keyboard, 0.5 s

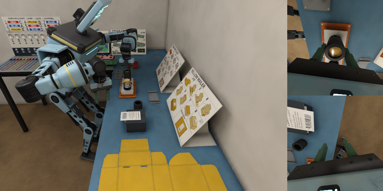R -224 533 768, 0 100 0, -89 0 -45, 53. L -126 587 1228, 0 100 0, 99 0 -10, 58. Base. Camera 700, 0 55 84, 100 -1 0

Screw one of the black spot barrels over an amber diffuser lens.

L> a1 w1 e61 x4
